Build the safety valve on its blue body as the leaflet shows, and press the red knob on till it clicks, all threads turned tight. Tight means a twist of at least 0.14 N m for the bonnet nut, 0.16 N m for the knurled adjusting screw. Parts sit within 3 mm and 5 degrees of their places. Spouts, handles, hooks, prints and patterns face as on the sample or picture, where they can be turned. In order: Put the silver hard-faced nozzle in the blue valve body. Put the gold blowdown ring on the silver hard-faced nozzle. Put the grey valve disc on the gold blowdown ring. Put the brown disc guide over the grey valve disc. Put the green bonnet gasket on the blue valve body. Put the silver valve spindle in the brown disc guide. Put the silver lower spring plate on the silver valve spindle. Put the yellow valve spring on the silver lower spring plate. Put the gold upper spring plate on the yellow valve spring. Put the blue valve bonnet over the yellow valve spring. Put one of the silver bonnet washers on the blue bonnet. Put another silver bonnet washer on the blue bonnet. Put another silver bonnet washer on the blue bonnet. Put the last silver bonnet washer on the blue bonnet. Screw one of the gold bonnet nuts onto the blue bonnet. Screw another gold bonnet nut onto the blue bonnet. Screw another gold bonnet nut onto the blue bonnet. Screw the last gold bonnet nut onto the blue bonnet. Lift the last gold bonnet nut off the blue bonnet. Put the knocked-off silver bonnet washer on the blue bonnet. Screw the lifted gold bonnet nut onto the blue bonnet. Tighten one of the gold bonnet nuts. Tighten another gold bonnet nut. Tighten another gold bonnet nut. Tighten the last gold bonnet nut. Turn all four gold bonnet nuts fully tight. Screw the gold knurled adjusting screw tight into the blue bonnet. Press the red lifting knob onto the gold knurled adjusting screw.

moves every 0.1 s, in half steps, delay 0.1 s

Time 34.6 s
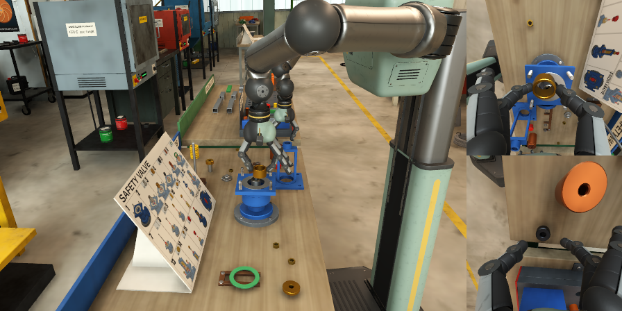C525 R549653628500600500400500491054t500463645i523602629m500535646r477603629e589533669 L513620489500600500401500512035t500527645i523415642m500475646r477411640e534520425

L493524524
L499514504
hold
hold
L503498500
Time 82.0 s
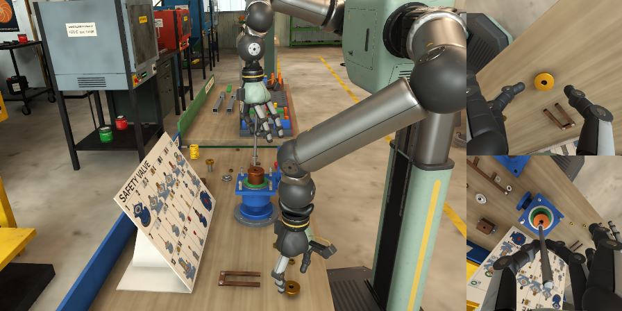C525 R511595498504600496564494423002t500487644i523578645m500507646r477580645e519501570 L528656412500600500429500429066t500543645i523397629m500460646r477397629e579536385

R503508503497498497500
R503508500499500499500
R503508500
R503508503
R501508504
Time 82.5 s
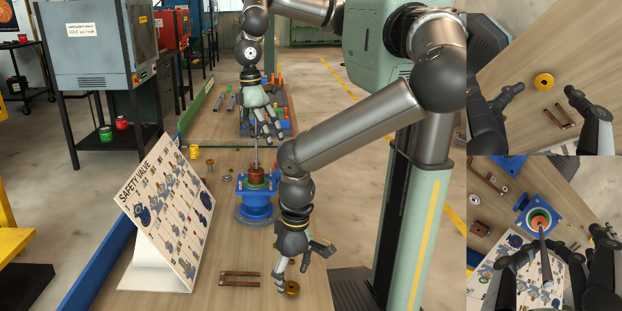C525 R511597497508600494564491424002t500487644i523578645m500507646r477580645e518503571 L528656412500600500429500429066t500543645i523397629m500460646r477397629e579536385

R501508504
R503508503
R503508503
R501508501
R501508501
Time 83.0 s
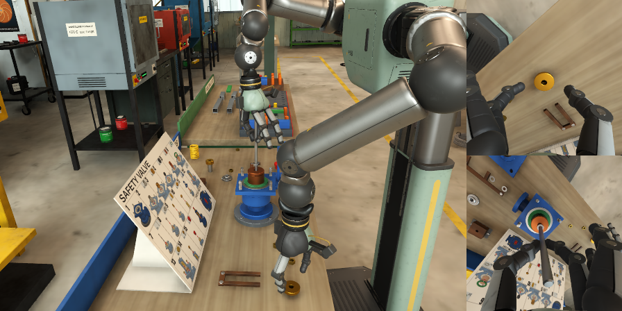C525 R511600498508600494564491424002t500487644i523578645m500507646r477580645e517505571 L528656412500600500429500429066t500543645i523397629m500460646r477397629e579536385

R503508503
R503508503
R503506503
hold
hold
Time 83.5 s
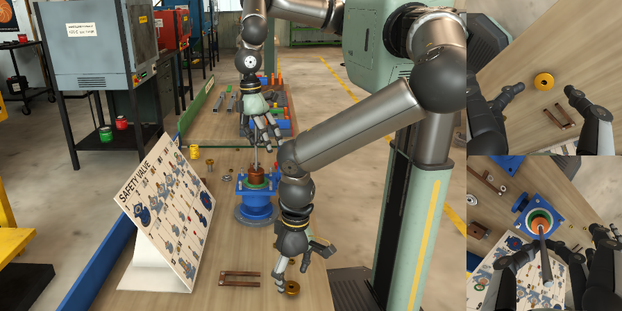C525 R511603497508600494564491424002t500487644i523578645m500507646r477580645e517507570 L528656412500600500429500429066t500543645i523397629m500460646r477397629e579536385

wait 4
R501496504
hold
hold
hold
Rt500514494i500501500m500471483
Rt500502502i500507497m500488496r500506496
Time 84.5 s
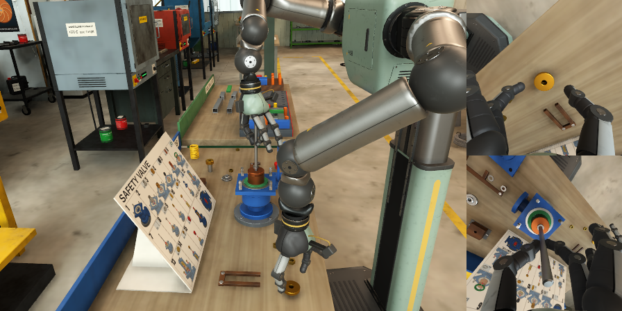C525 R511603498508600494564491424002t500487644i523578645m500507646r477580645e517507571 L528656412500600500429500429066t500543645i523397629m500460646r477397629e579536385

Rt500472508i500516491m500523506r500513492
Rt500446503i500517490m500552504r500514492
Rt500445498i500515490m500557502r500513491
R503500503i500511491r500512491
Rt500479494m500527494r500509493
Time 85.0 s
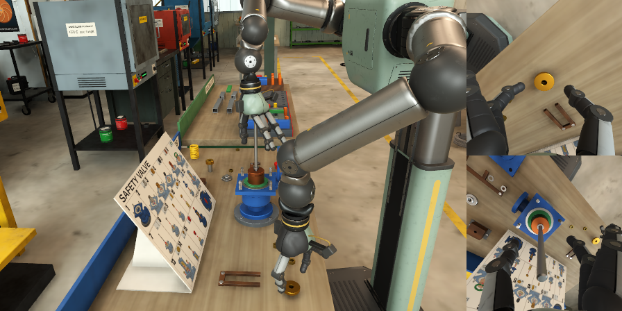C525 R511603498508600494564491424097t500439650i523598633m500554652r477595635e517507571 L528656412500600500429500429066t500543645i523397629m500460646r477397629e579536385

Rt500490496
Rt500495498i500503498
R506494509t500500499i500504497m500500498
R511486517t500505499m500494499
R515484533500502500500t500508499m500491499
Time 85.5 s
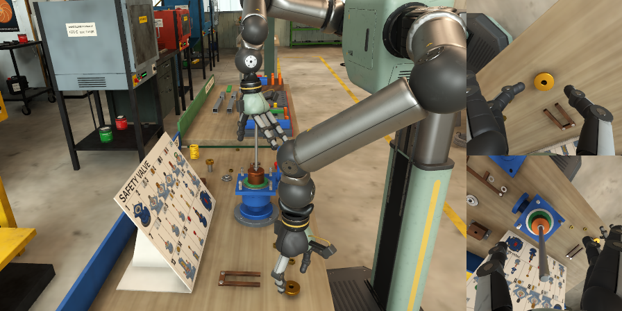C525 R511602499508600494564491424126t500427646i523602630m500571647r477602630e517507571 L528656412500600500429500429066t500543645i523397629m500460646r477397629e579536385

R519492551500504500500t500510499m500490499
R520504567500506500500t500510500m500490500e496498557
R519514577501508501500t500508500m500489500e498502564
R514526581501510501500t500507500m500489500e497514566
R507538585501512501500t500506500m500489500e499522571
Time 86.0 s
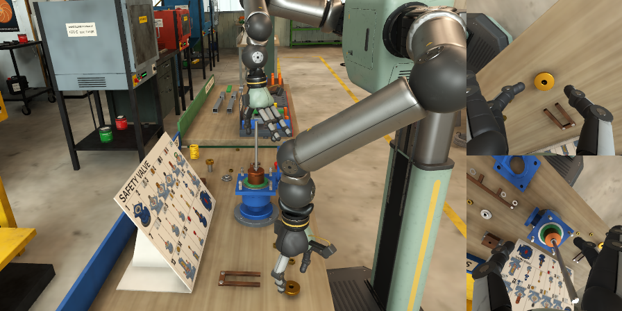C525 R516603514506600494560492421097t500440645i523601631m500555647r477602630e516505585 L528656412500600500429500429066t500543645i523397629m500460646r477397629e579536385

R499546585503512503500t500506500m500489498e500526566
R489552580503514503500t500507500m500488493e502532559
R482558576503516503500t500508500m500488489e503534555
R475560572503516503500t500509499m500489486e505534548
R469562569503514503500t500509496m500496493e505536543
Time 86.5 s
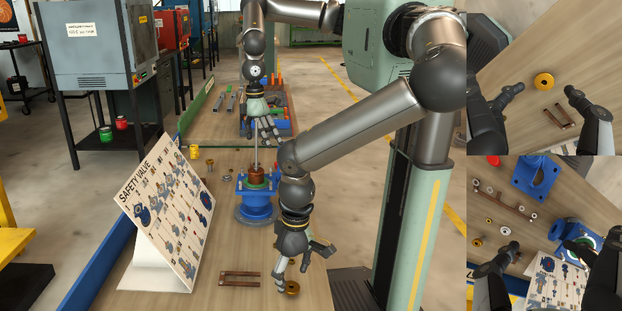C525 R513618536504600496549494413069t500449645i523601631m500536638r477602630e517513603 L528656412500600500429500429066t500543645i523397629m500460646r477397629e579536385

R465560564503514503500t500509493m500497495e506534538 L501498501
R461564563503516503500t500509490e505536528
R457562556503516503500t500509487
R452566552503514503500t500504493
R448568544501512501500t500502495
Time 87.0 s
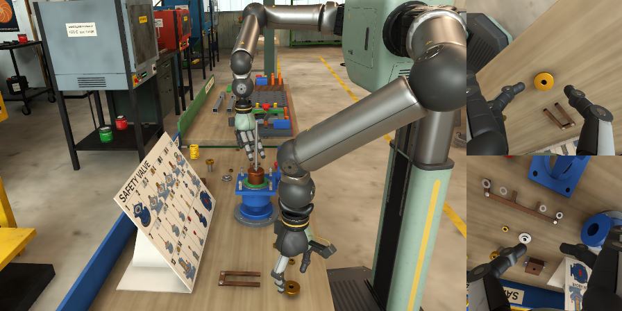C525 R503635552501600498536498407049t500464633i523601631m500531631r477602630e519522613 L528656412500600500429500429066t500543645i523397629m500460646r477397629e579536385

R446564536501512501500t500501497
R447564529501510501500t500502499
R454558522501508501500t500502503i500501499m500494498r500499500
R462552515t500499502m500500499r500501499
R473542509500504503500t500501499i500502498m500501500
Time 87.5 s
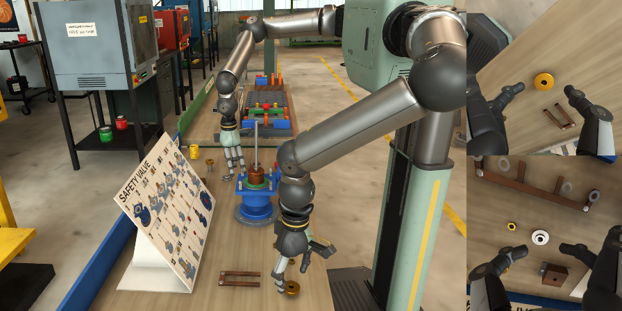C525 R488652561501600500527499404045t500466631i523601631m500529630r477600631e518534611 L528656412500600500429500429066t500543645i523397629m500460646r477397629e579536385

R486532505r500504496e499534487
R494522503r500503497e500530492
Ri500503497e501516499
Rr500503497
R504498501
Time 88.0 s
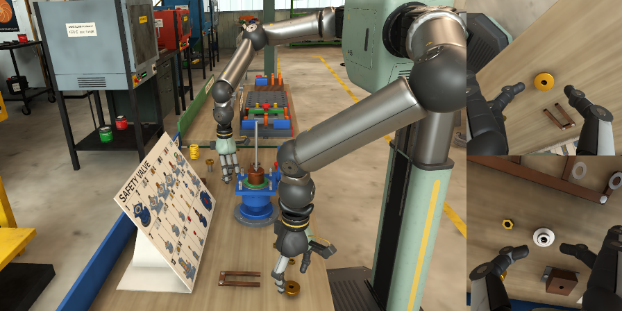C525 R485659562500600500526500403046t500467629i523601631m500531630r477601631e518541609 L528656412500600500429500429066t500543645i523397629m500460646r477397629e580536385

hold
R501504501
R501516501
R503524500
R503528500
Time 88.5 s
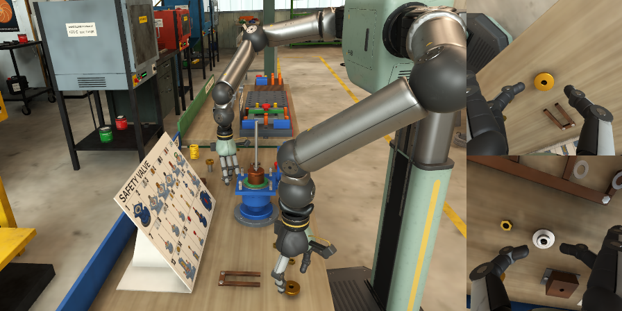C525 R485661562500600500526500403046t500467629i523601631m500531630r477601631e518542609 L528656412500600500429500429066t500543645i523397629m500460646r477397629e580536385

R501528501
R503524503
R503516503
hold
R501500501
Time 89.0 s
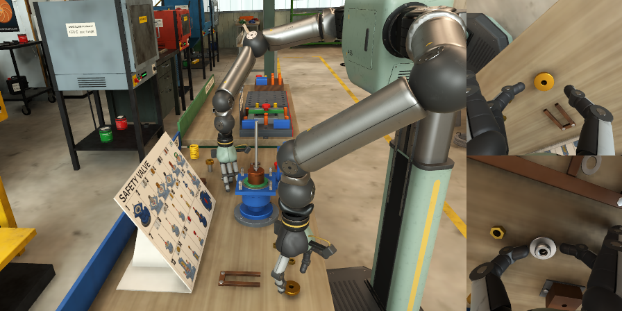C525 R485668561500600500526500403046t500467629i523601631m500531630r477601631e519547607 L528656412500600500429500429066t500543645i523397629m500460646r477397629e580536385

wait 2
Rt500502500i500502498m500497500r500502498
R501500501t500503500m500495500
hold
Rt500505500m500495500
Rt500501500m500495500
Rm500499500
Rt500503498i500501499m500495498r500501499
Rt500507497i500498501m500491496r500498501
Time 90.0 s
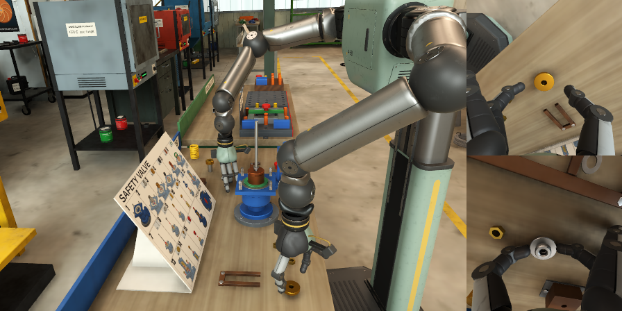C525 R485668561500600500526500403038t500470629i523600632m500526631r477600632e519547606 L528656412500600500429500429066t500543645i523397629m500460646r477397629e580536385

Rt500508497i500495504m500489495r500495504
Rt500506498i500494505m500491496r500494505
Rt500505499m500495499
hold
R503500506m500494499
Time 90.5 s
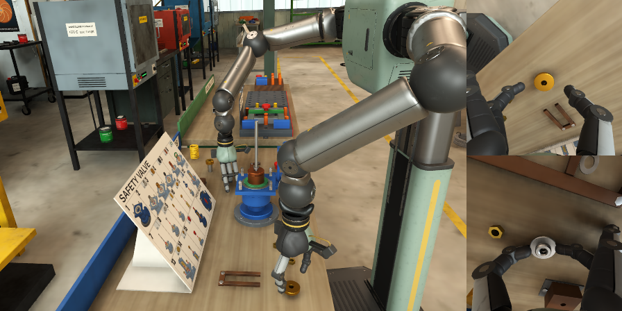C525 R485667561500600499526499403035t500471629i523595636m500524630r477595636e519547607 L528656412500600500429500429066t500543645i523397629m500460646r477397629e579536385

R503498506i500498501m500494498r500498501
R501492504
R503484503t500506498m500492497
R501470501
R500450497t500507498i500503498m500490497r500502498
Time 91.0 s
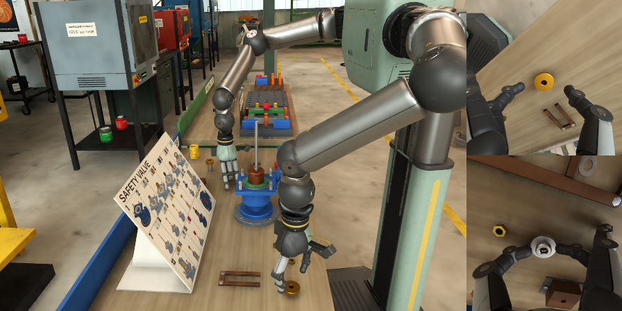C525 R486665561500600499526499403034t500472629i523589640m500524630r477589640e519546608 L528656412500600500429500429066t500543645i523397629m500460646r477397629e579536385

R496424487t500507497i500503498m500489496r500503498e493454501
R493402470500502500500e487438487
R492388452t500508496i500500499m500487494r500502498e486438477
R495384435501504499500
R503384425i500499500
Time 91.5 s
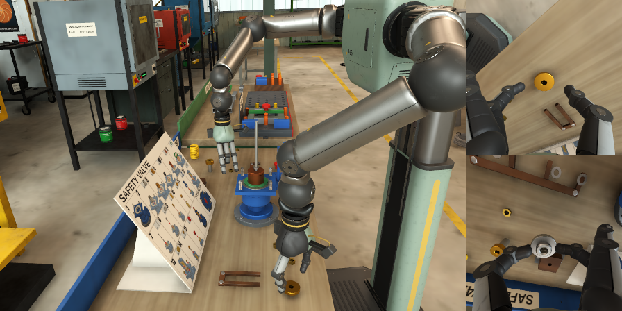C525 R484641553500600499525499403034t500472629i523589640m500524631r477588641e517532608 L528656412500600500429500429066t500543645i523397629m500460646r477397629e579536385

R508388420500504500500r500502499
R514392417e493438438
R520396414500504500500e497426428
R525400414500504500500e503428422
R533402410500504500500e511424422
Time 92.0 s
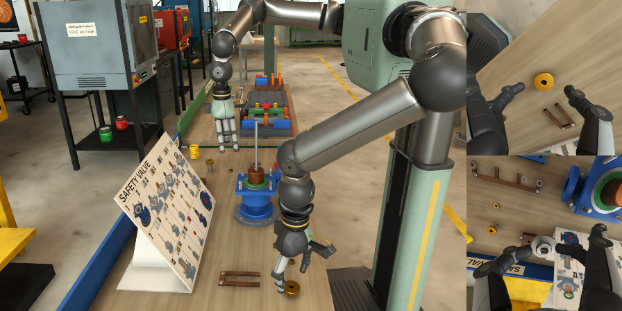C525 R486612530500600500521500402034t500472629i523584643m500524631r477588641e515516594 L528656412500600500429500429066t500543645i523397629m500460646r477397629e579536385

R540406409500504500500e520420417
R547412413500504500500e524430421
R554420415e528438426
R559432420499502499500e532444430
R555454439
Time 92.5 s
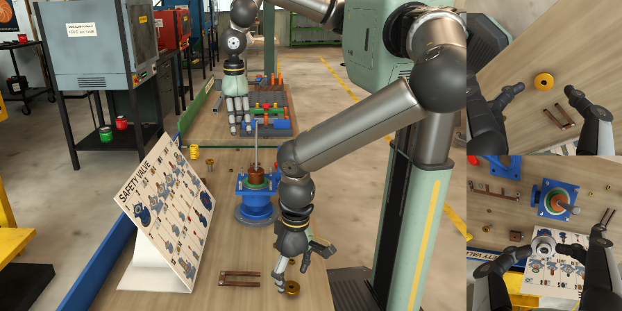C525 R498589505500600500518500402034t500472629i523584643m500524631r477589640e520495574 L528656412500600500429500429066t500543645i523397629m500460646r477397629e579536385

R543476461500502500500
R527492482
R513498496
hold
hold
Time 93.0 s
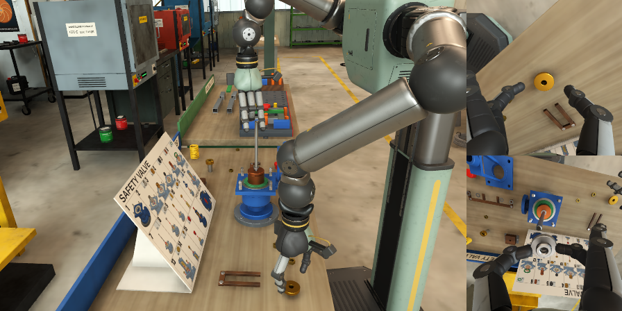C525 R506584497500600500517500401034t500472629i523584643m500524631r477589640e524491566 L528656412500600500429500429066t500543645i523397629m500460646r477397629e579536385

hold
R506498503
R508500506
R511500509
R511500509
R510500507
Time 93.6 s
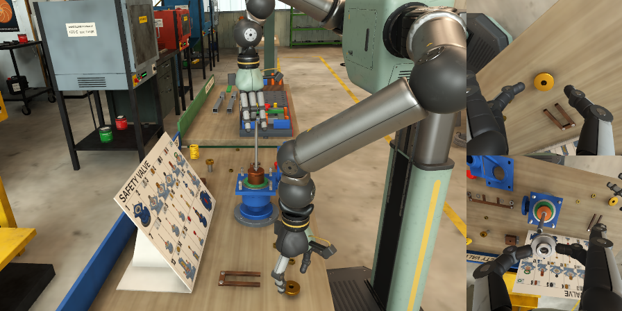C525 R507585497500600500517500402034t500472629i523584643m500524631r477589640e524491567 L528656412500600500429500429066t500543645i523397629m500460646r477397629e579536385

R513500507
R514500506
R513500507
R513500507
R513500507
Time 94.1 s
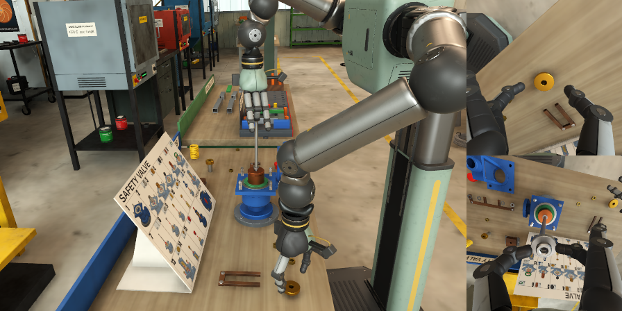C525 R510585499500600500517500402034t500472629i523584643m500524631r477589640e523491568 L528656412500600500429500429066t500543645i523397629m500460646r477397629e579536385

R511500506
R508502506
R507506504
R504508504
R503508503
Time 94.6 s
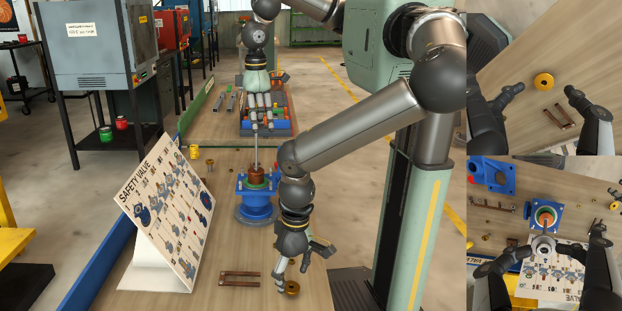C525 R512587500500600500517500402034t500472629i523584643m500524631r477589640e523492569 L528656412500600500429500429066t500543645i523397629m500460646r477397629e579536385

R503508503
R503506503
R503502503
hold
hold
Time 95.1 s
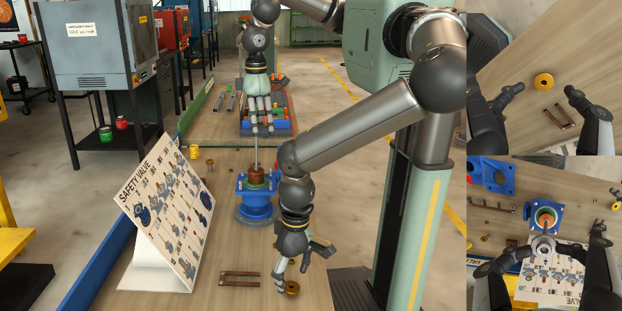C525 R512589500500600500517500401034t500472629i523584643m500524631r477589640e522493569 L528656412500600500429500429066t500543645i523397629m500460646r477397629e579536385

R501510499498500507500
R500522497495500515500
R500526497495498527500
R501526496492500538500e506494483
R506526497491500545500
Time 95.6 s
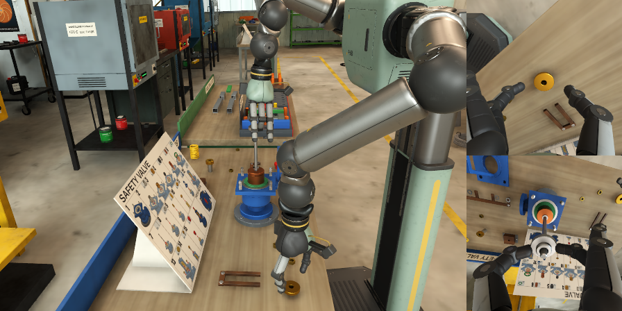C525 R511594498485599498518501402034t500472629i523584643m500524631r477589640e522494568 L528656412500600500429500429066t500543645i523397629m500460646r477397629e579536385

R506526503489500546500
R506526503491498542500
R503526503492498535500
R503526503495500521500
R504524501497500511500
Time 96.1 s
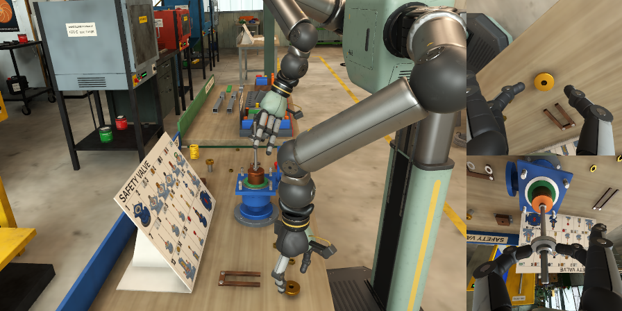C525 R511601498450586491518500402034t500473629i523584643m500524631r477589640e524494558 L528656412500600500429500429066t500543645i523397629m500460646r477397629e579536385

R503514503
hold
hold
R503516506
R503534506
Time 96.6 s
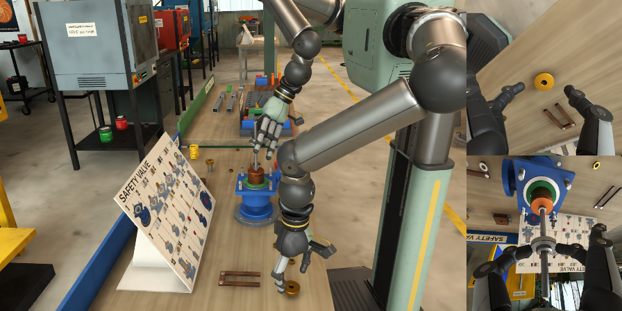C525 R511604498448585491518500402034t500473629i523584643m500524631r477589640e524497555 L528656412500600500429500429066t500543645i523397629m500460646r477397629e579536385

R503554503e495536480
R503562500
R504562501e487560487
R503548503e482564504
R503532506
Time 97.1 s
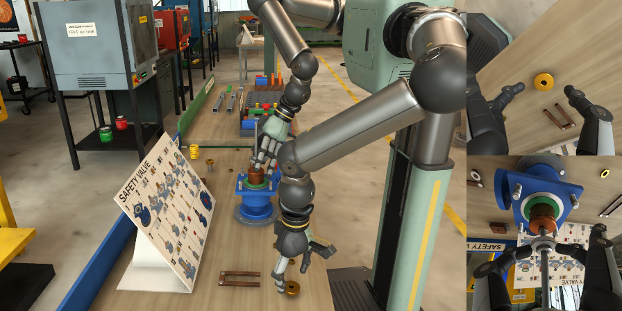C525 R511620498448585491518500402034t500473629i523584643m500524631r477589640e522507551 L528656412500600500429500429066t500543645i523397629m500460646r477397629e579536385

R501516504
R503504500
R504500501
hold
hold
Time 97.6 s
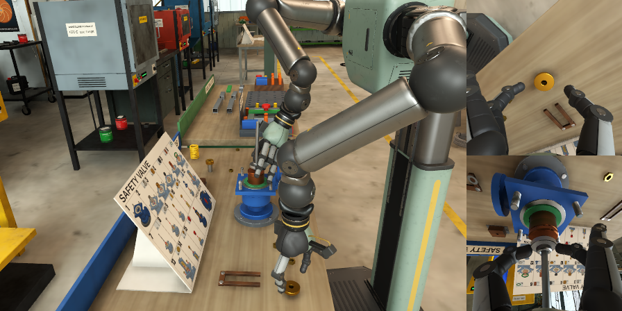C525 R511623498448585491518500402034t500473629i523584643m500524631r477589640e521513551 L528656412500600500429500429066t500543645i523397629m500460646r477397629e579536385

hold
Rt500508498i500505497
Rt500502504i500508495m500493501r500502498
Rt500488514i500506496m500511514r500504497
Rt500469517i500510493m500536518r500511491
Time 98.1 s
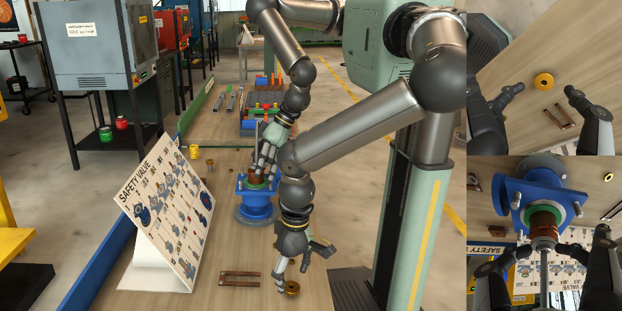C525 R511623498448585491518500402033t500472632i523588640m500523632r477588640e521513551 L528656412500600500429500429066t500543645i523397629m500460646r477397629e579536385

Rt500456511i500513490m500548512
Rt500467504m500534503r500510492
Rt500481499i500507494
Rt500490498m500508498r500505496
hold
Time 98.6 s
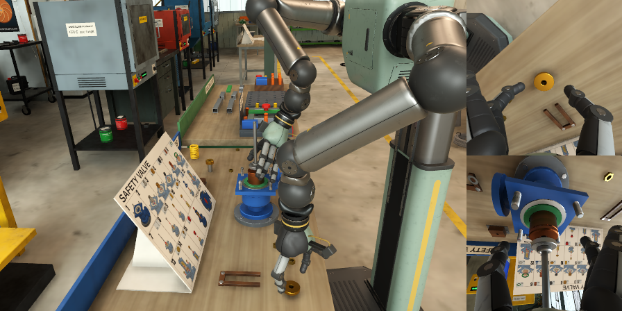C525 R511623499448585491518500402124t500428646i523601630m500570647r477596635e521513551 L528656412500600500429500429066t500543645i523397629m500460646r477397629e579536385

Rt500496499r500504496
Ri500501499r500504497
R503496503t500501499m500498500r500506495
R511482506t500505500m500495500
R522462512499498499500t500508500m500492500
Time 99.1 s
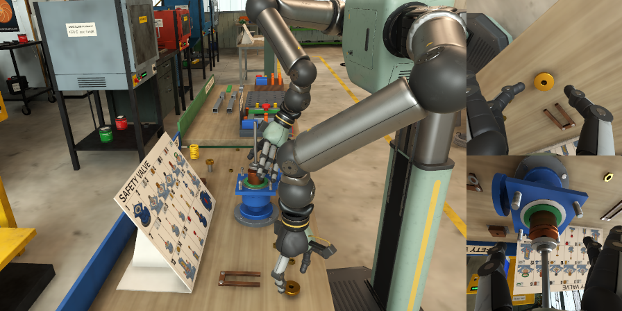C525 R511623499448585491518500402126t500426645i523602630m500572647r477600632e521513551 L528656412500600500429500429066t500543645i523397629m500460646r477397629e579536385

R535434527500496494500t500510500m500490500r500502498
R542414549503492492500t500510500m500490500e505420551
R534414578503486489500t500509500m500489500e504414588
R518424605506484486500t500507500m500489500e496428640
R496446626507482482500t500506499m500489500e494458687
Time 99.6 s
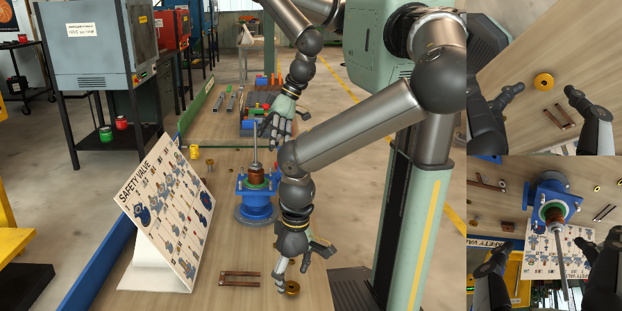C525 R520604511454588488526500403100t500440646i523601630m500557647r477601631e521498563 L528656412500600501429500429066t500543645i523397629m500460646r477397629e579536385

R476474637509478480500t500506499m500489500e506490708
R462498634509476480500t500507499m500488500e522518704
R453512632510476479500t500508500m500495500e539532690
R446524622510476479500t500508500m500495500e546538648
R439532618512476480500t500509500m500497500e543538611
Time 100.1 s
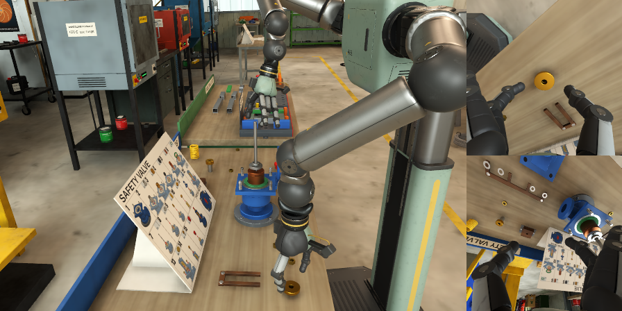C525 R512601546474596487545500411077t500448645i523601630m500543647r477600631e526496615 L528656413500600500429500429066t500543645i523397629m500460646r477397629e579536385

R432540613513476482500t500509500e531544578
R427544609513476482500t500501500i500501499m500495500r500502498e516544546
R425548606514478483500t500497500m500499500e502548525
R425550601514480486500t500499500e490542504
R422554595512482489500t500504500i500502498e483546494
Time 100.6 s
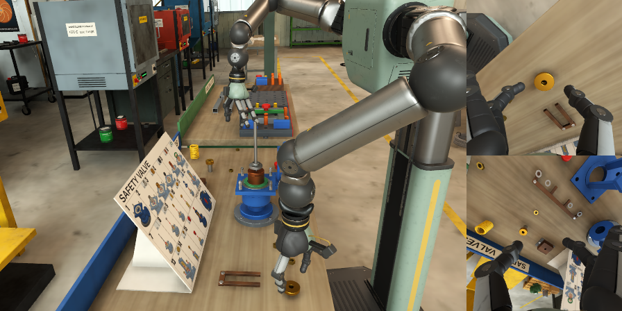C525 R494613576494600494563499422067t500453645i523601631m500539647r477600632e534507635 L528656412500600500429500429066t500543645i523397629m500460646r477397629e579536385

R416556592510484493500i500501499m500494499r500502498e479550487
R415558588507490496500t500501500i500502498m500501500r500503497e475544477
R412556585504494499500t500502500e472546468
R410558579t500502500i500503497e470556460
R407558573501500501500i500504497r500504496
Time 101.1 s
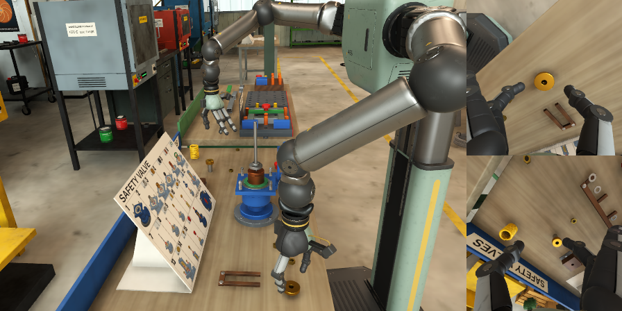C525 R471629601501600500571499429064t500457645i523600632m500539647r477599632e529519632 L528656412500600500429500429066t500543645i523397629m500460646r477397629e579536385

R411552561
R423550547i500502498
R439542531
R459532518e477572416
R479518507e486556436
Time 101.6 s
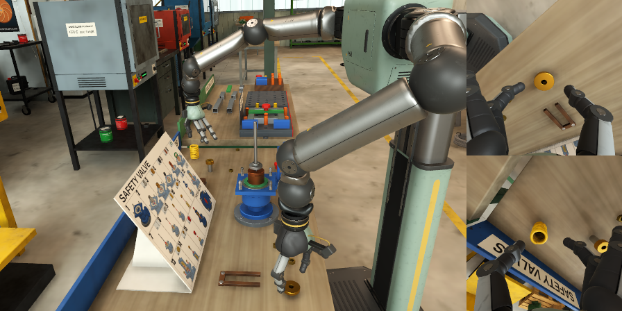C525 R450642615501600500571500429064t500458645i523602629m500540647r477600632e519536614 L528656412500600500429500429066t500543645i523397629m500460646r477397629e580537385

R496508501e493526467
Re499510487
hold
R504498501500500500500
hold
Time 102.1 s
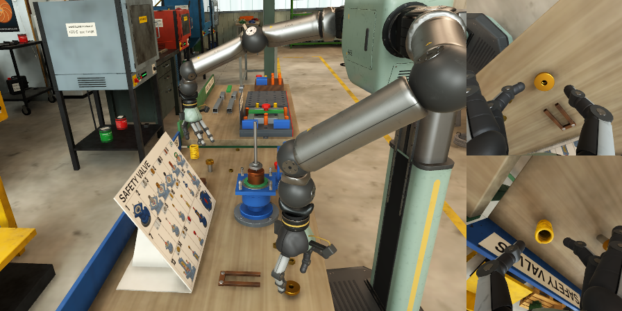C525 R448644616500600500571500429064t500458645i523602629m500540647r477600632e518542607 L528656412500600500429500429066t500543645i523397629m500460646r477397629e580536385

hold
hold
hold
R507498502
R508498500
hold
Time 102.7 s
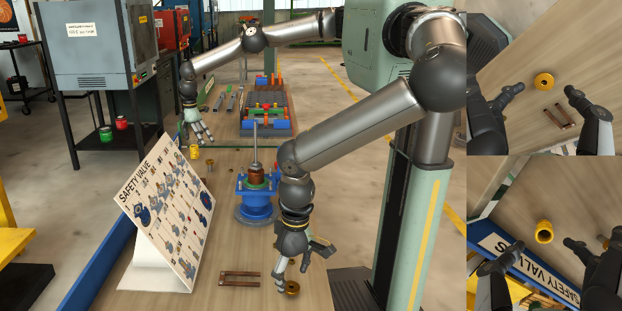C525 R448644616500600500571500429064t500458645i523602629m500540647r477600632e518542607 L528656412500600500429500429066t500543645i523397629m500460646r477397629e580536385

hold
R504500499m500499500r500503497
R504516499t500504500m500496500e499516482
R506534500t500505500m500495500
R504538501m500495500
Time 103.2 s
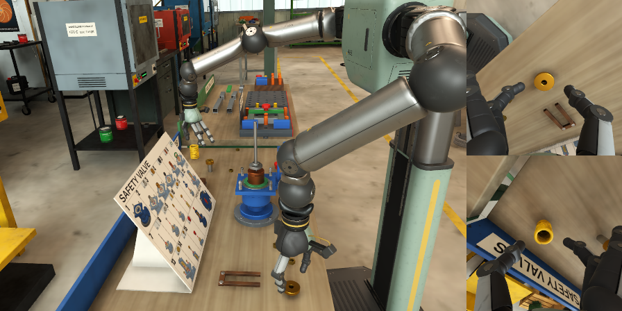C525 R448646615500600500571500429062t500459645i523602629m500539647r477599632e518543606 L528656412500600500429500429066t500543645i523397629m500460646r477397629e580536385

R503532500t500505500m500495500
R504518499t500505500m500495500
R506504500t500505500m500495500
Rt500505500m500495500
Rt500505500m500495500
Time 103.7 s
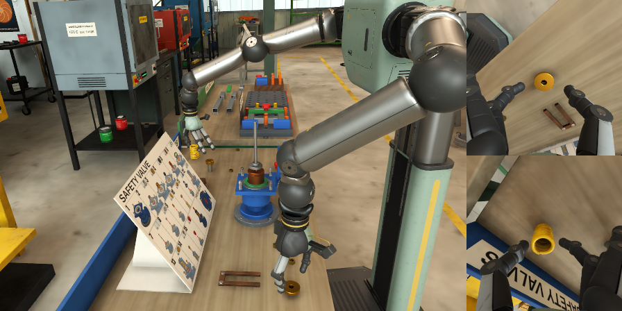C525 R448653615500600500571500430048t500465645i523602629m500532647r477599632e518550601 L528656412500600500429500429066t500543645i523397629m500460646r477397629e580536385

Rt500506500m500494500
Rt500506500m500495500
Rt500506500m500495500
Rt500502499m500498499
Rt500506498i500498502m500491497r500503498
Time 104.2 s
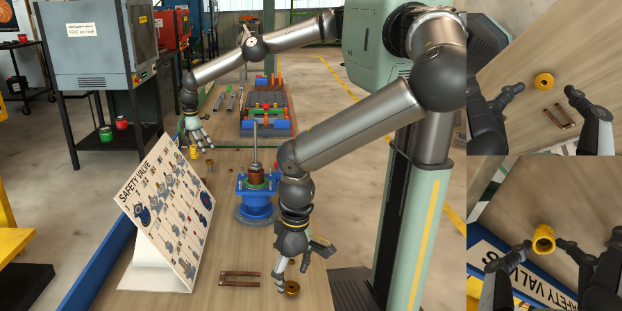C525 R448653615500600500571500430036t500471646i523602629m500526647r477599632e518550601 L528656412500600500429500429066t500543645i523397629m500460646r477397629e580536385

Rt500510497i500494505m500483495r500499500
Rt500514496m500479493r500496503
Ri500494505r500494505
R506494500t500514496i500494505r500494505
R506490500i500493505r500493505
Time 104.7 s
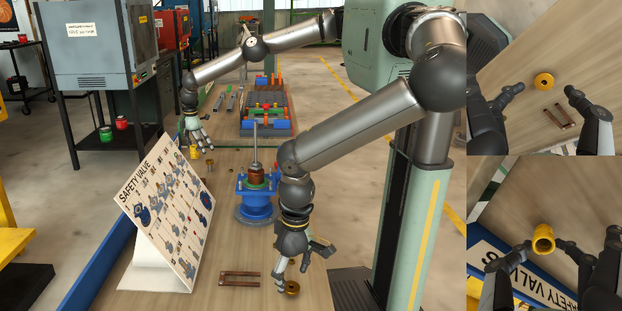C525 R448653615500600500571500430033t500472645i523597634m500523646r477596634e518550601 L528656412500600500429500429066t500543645i523397629m500460646r477397629e580536385

R509476497i500493505r500494504
R516464488r500495503
R529448464i500495503r500495503e505450559
R539436440r500495503
R547422422r500495503
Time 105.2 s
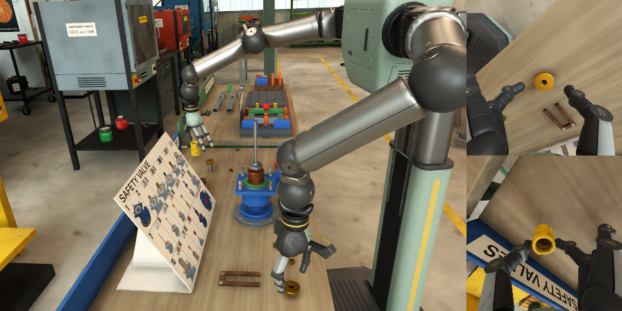C525 R450647611500600500571500429033t500473645i523588640m500524646r477588640e519542610 L528656412500600500429500429066t500543645i523397629m500460646r477397629e580536385

R554418409499502499500i500497502r500496502
R555418405e507446519
R555422408499502499500e501450504 Le496502501
R555422408500502500500r500498501e499446493
R554422409500502500500i500501499r500497501e493438476
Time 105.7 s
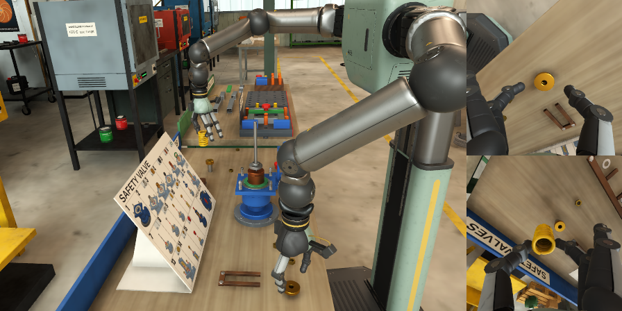C525 R463626587500600500570500428033t500473645i523584643m500524646r477582643e523527622 L528656412500600500429500429066t500543645i523397629m500460646r477397629e580536385

R554422409499502499500e492432466
R557420406499502499500e492436460
R557424409500504497500i500498501r500498501e494438453
R555422408e497430445
R554424409499502499500e501432441
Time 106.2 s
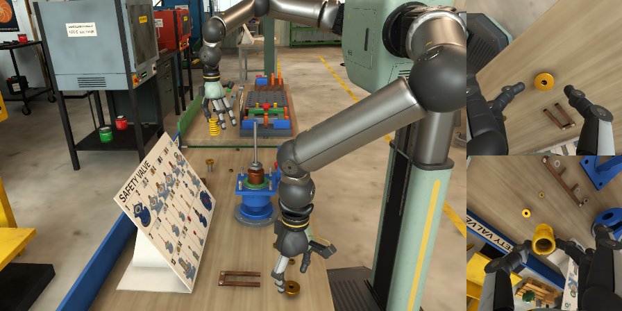C525 R477605562500600500568500427033t500473645i523585642m500524646r477579645e522509615 L528656412500600500429500429066t500543645i523397629m500460646r477397629e579536385

R555424405e504434435
R555428408500504500500e507438432
R555426408e508444431
R555430408499502499500e515442427
R557430403499502499500e520446423
